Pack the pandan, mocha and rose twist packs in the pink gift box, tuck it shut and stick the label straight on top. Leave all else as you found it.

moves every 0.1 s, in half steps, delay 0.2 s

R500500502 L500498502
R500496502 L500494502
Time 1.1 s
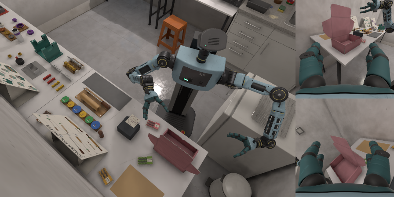C558 R526732372527513404410539480112t519434631i519566631m481566631r481434631e490776477 L651772342401507491490495599112t519566631i519434631m481434631r481566631e710716404

R500486504e500488500 L500486502e500488500
R498472504e500474500 L498472502e500474500
R498458504e500458500 L498458504e500460498
R500446502e498448496 L500444504e500448500
R500434502e494440492 L500432504e500438502
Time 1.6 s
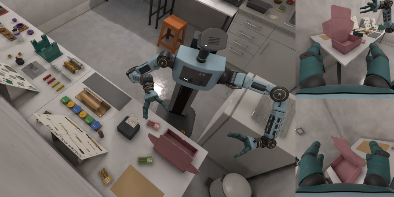C558 R526730372527513404410539480112t519434631i519566631m481566631r481434631e490774477 L651771342401507491490495599112t519566631i519434631m481434631r481566631e710715404

R500434502e496440492 L500434502e500438502
R500440504e498442496 L500438502e500442500
R500442504e500446498 L500442504e500444500
R500444504e500446500 L500442504e500446500
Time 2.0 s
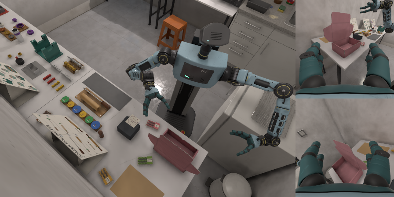C558 R526720372527513404410539480112t519434631i519566631m481566631r481434631e489765476 L651761342401507491490495599112t519566631i519434631m481434631r481566631e710705404

R498446502e500446500 L498446504e500448498
R498446502e500446500 L498446502e500448498
R498446502e500446500 L498444502e500448498
R500444502e500446500 L500444502e500446500
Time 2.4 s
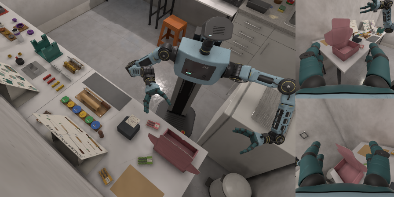C558 R526711372527513404410539480112t519434631i519566631m481566631r481434631e489756476 L651751342401507491490495599112t519566631i519434631m481434631r481566631e710696404

R500442504e500444500 L500442504e500444500
R500442504e500444500 L500442504e500444500
R500444504e502446500 L500444504e500446498
R500444504e500444500 L500442504e500444498
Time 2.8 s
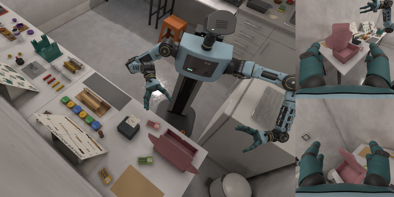C558 R526702372527513404410539480112t519434631i519566631m481566631r481434631e489747476 L651743342401507491490495599112t519566631i519434631m481434631r481566631e710687404

R498446502e502446502 L500444502e500446498
R498454502e504448508 L500452502e500450496
R498466502e506460508 L498466502e500464496
L500480504
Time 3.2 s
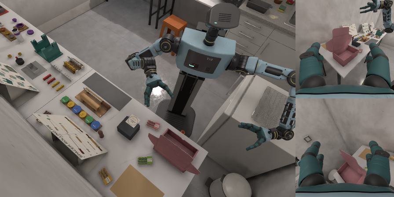C558 R526693372527513404410539480112t519434631i519566631m481566631r481434631e489738476 L651733342401507491490495599112t519566631i519434631m481434631r481566631e710678404

hold
R500496504
L498496502
hold
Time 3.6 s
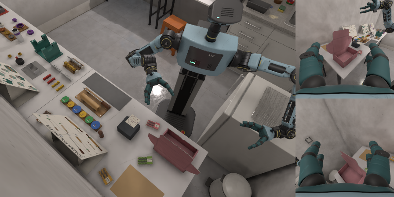C558 R526689372527513404410539480112t519434631i519566631m481566631r481434631e490733477 L652729342401507491490495599112t519566631i519434631m481434631r481566631e710674404

hold
hold
R502498502500498498500
R512494502500494490500e498498496
R530490505502488478500e494494494
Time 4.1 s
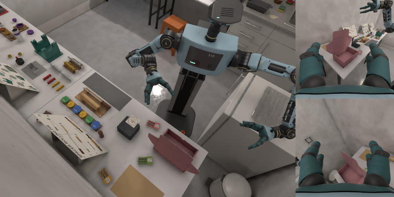C558 R526689372527513404410539480112t519434631i519566631m481566631r481434631e490733477 L651729342401507491490495599112t519566631i519434631m481434631r481566631e710674404

R554484507505478460500e492490490
R578478514509468442500e488486488
R596468520518458422500e486482484
R607458528528450403500e484478482
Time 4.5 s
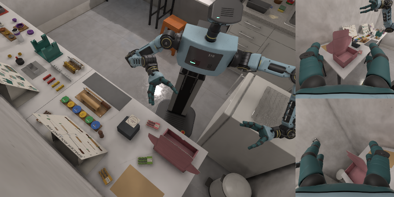C558 R532687372536510407418552474112t519434631i519566631m481566631r481434631e489732476 L651729342401507491490495599112t519566631i519434631m481434631r481566631e710674404

R611446536540444385500e482472480
R607436542557438367500e480468478
R593428544575434354500e478464478
R569424535593432342500e478462478
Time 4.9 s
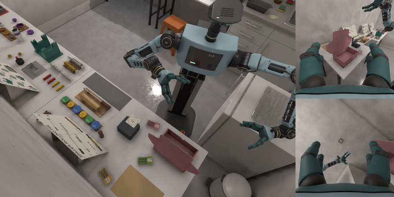C558 R550680377561497421466589470112t519434631i519566631m481566631r481434631e487729473 L651729342401507491490495599112t519566631i519434631m481434631r481566631e710674404

R540424519611432334500e478460478
R508432494628434327500e480458480
R479452464642438321500e480458482
R447482433652448315500
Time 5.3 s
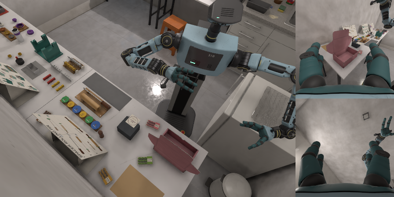C558 R562668382574472439551582525112t519434631i519566631m481566631r481434631e483722470 L651729342401507491490495599112t519566631i519434631m481434631r481566631e710674404

R418524404658460309500
R394574388662478307500e482452500
R376626385662498305500e480450506
R366674405658518307500e480444512
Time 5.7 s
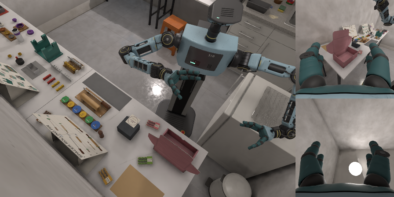C558 R553665370555459427564463568112t519434631i519566631m481566631r481434631e480715468 L651729342401507491490495599112t519566631i519434631m481434631r481566631e710674404

R361710437650542313500e482448514
R366732479642562325500e486450514
R375738525631580341500e488456518
R383730568623596359500e490462520
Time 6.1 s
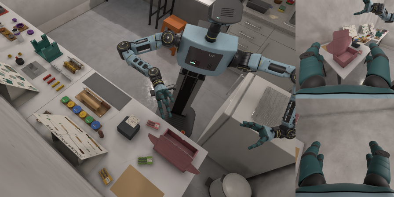C558 R532693354520500402479402496112t519434631i519566631m481566631r481434631e477708469 L651729342401507491490495599112t519566631i519434631m481434631r481566631e710674404

R394712602613606378500e492470522
R409682626602608400500e494474522
R429650635590604422500e496478516
R447614631577592442500e496482516
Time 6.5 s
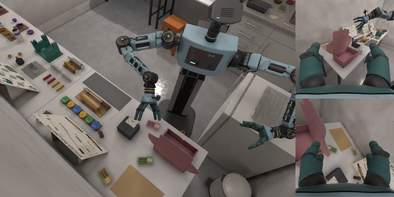C558 R512731364496559419410462477112t519434631i519566631m481566631r481434631e475701473 L651729342401507491490495599112t519566631i519434631m481434631r481566631e710674404

R464584617563578457500e498488512
R476558594549560471500e498490508
R487536566534542481500
R493518538520524490500
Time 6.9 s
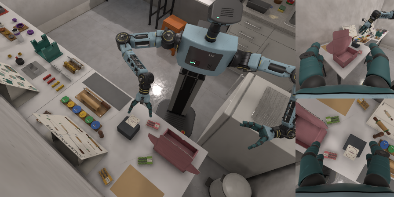C558 R504750384489589455402497518112t519434631i519566631m481566631r481434631e474698477 L651729342401507491490495599112t519566631i519434631m481434631r481566631e710674404

hold
hold
hold
hold
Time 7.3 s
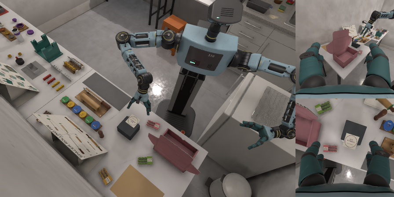C558 R502754391489594467405500531112t519434631i519566631m481566631r481434631e474697478 L651729342401507491490495599112t519566631i519434631m481434631r481566631e710674404

hold
hold
R500498504
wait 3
B500499501
B501493507
R498500504 B502483518
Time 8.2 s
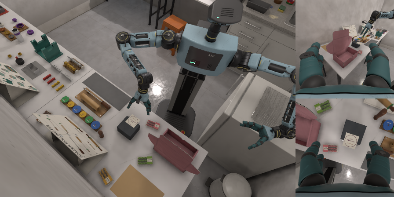C558 R502754391489594467405500531112t519434631i519566631m481566631r481434631e474697478 L651729342401507491490495599112t519566631i519434631m481434631r481566631e710674404

B503473529
R490502506 B505464539
B507455548
B508448556
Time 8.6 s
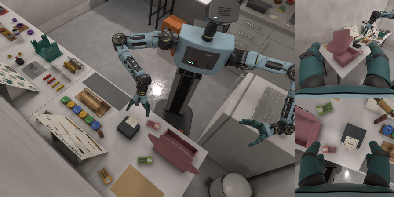C558 R500754386491594467403500525112t519434631i519566631m481566631r481434631e468697473 L652729347402507484484495599112t519566631i519434631m481434631r481566631e707674411

B509443561
B510439565
B510437567
B510438568
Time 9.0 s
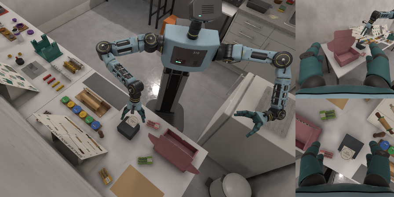C558 R493754373497594465400500508112t519434631i519566631m481566631r481434631e448697453 L650729360406507467467495594112t519566631i519434631m481434631r481566631e694674432

B510439566
B510442562
B509447556
B507454549
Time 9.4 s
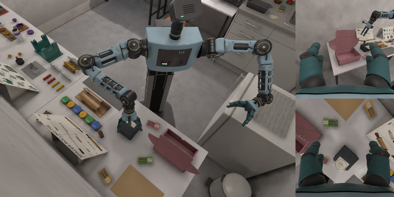C558 R489754355504594466401500487112t519434631i519566631m481566631r481434631e429697425 L645729376415507449448495585112t519566631i519434631m481434631r481566631e674674455

B505462541
B504471532
B502481521
B501492509
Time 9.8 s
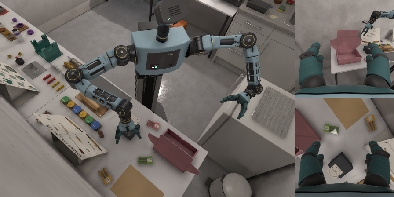C558 R488754343509594467404500473112t519434631i519566631m481566631r481434631e418697401 L639729384423508437437495577112t519566631i519434631m481434631r481566631e656674468

hold
hold
hold
hold
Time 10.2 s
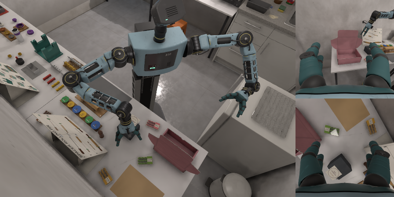C558 R489754341510594467404500471112t519434631i519566631m481566631r481434631e416697395 L639729386424507435435495575112t519566631i519434631m481434631r481566631e651674471

hold
hold
hold
hold
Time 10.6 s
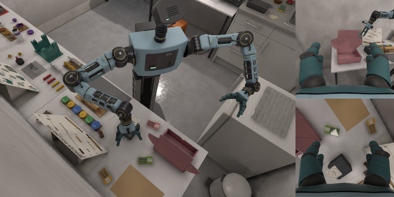C558 R489754341510594467404500471112t519434631i519566631m481566631r481434631e416697395 L639729386424507435435495576112t519566631i519434631m481434631r481566631e651674471

R530530485504506500500t500503500i500497500m500496500r500503500
R559562465510510500500t500512500i500488500m500488500r500512500
R579588450516516500500t500512500i500488500m500488500
R585598440518518500500t500511500i500489500m500489500r500511500
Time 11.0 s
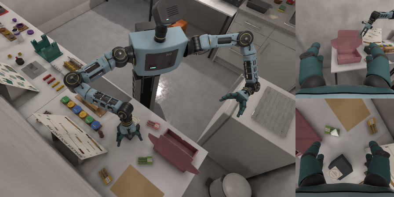C558 R491756339510594468404500472112t519436631i519564631m481564631r481436631e417697394 L639729387424507435435495575112t519566631i519434631m481434631r481566631e651674471

R587600442522520502500t500510500i500489500m500489500r500511500
R589600448526522505500t500504501i500495501m500494501r500506501
R597598472530522507500t500513500i500479500m500479500r500521500e645550443
R598590494530520507500t500501500i500498500m500498500r500502500e643542457
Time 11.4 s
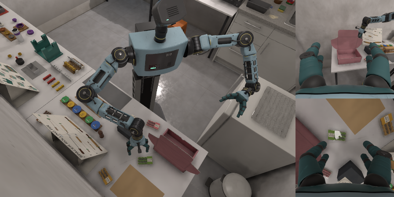C558 R505772330506598479402502482083t519451631i519550632m481550632r481450632e433707381 L639729386424507435435495575112t519566631i519434631m481434631r481566631e651674471

R574562506520514504500t500512499i500482499m500482499r500518499
R540532507510508502500t500496499i500506499m500506499r500494499
R514512506
Rm500510499
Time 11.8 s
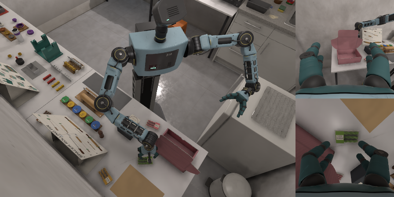C558 R519785328500600494400500493061t519460632i519537632m481537632r481463632e455714374 L639729386424507435435495575112t519566631i519434631m481434631r481566631e651674471

R498500502t500498500
hold
R496498498500492500500
R488494496502476498500
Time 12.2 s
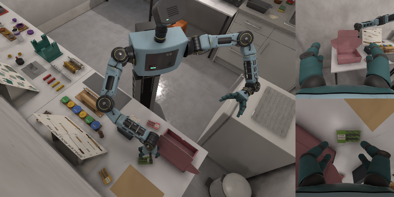C558 R520786329500600495400500494076t519454631i519545631m481545631r481455631e457715373 L639729387424507435435495576112t519566631i519434631m481434631r481566631e651674471

R482492494502462494500
R478490492502454492500
R478490492504452492500
R476490489504450492500
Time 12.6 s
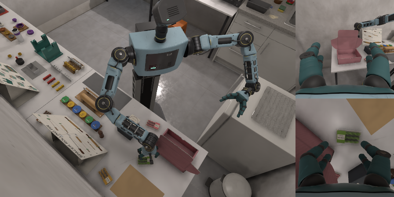C558 R519785328502600496402502480076t519454631i519546631m481546631r481454631e456715373 L639729386424507435435495576112t519566631i519434631m481434631r481566631e651674471

R478490492504450492500
R478490492502450492500
R478490492502452494500
R478490492502452494500
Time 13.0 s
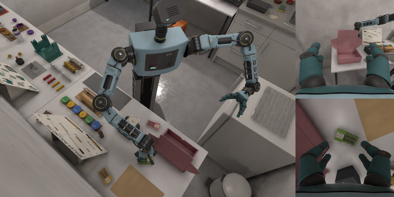C558 R515784326508600500412506454076t519454631i519546631m481546631r481454631e453714374 L639729386424507435435495576112t519566631i519434631m481434631r481566631e651674471

R480490492504450494500
R480490492504450494500
R482490492504450494500
R482490492502450494500
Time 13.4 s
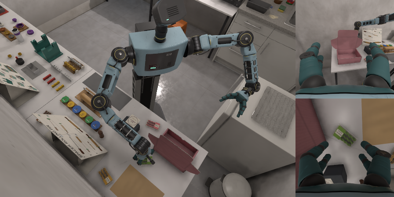C558 R512783324511599504428510431076t519454631i519546631m481546631r481454631e451713374 L639729386424507435435495576112t519566631i519434631m481434631r481566631e651674471

R484492492502450494500e508490494
R484492492502450494500
R484492492504450494500
R486492494504450494500
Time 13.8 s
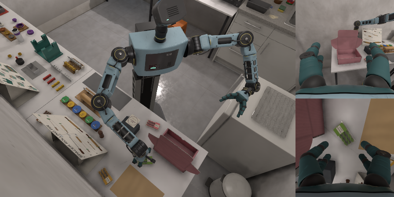C558 R510781323512599508448513416076t519454631i519546631m481546631r481454631e452712374 L639729386424507435435495575112t519566631i519434631m481434631r481566631e651674471

R488490494502450494500
R488492494502450496500
R488492494502450496500
R490492496502450496500
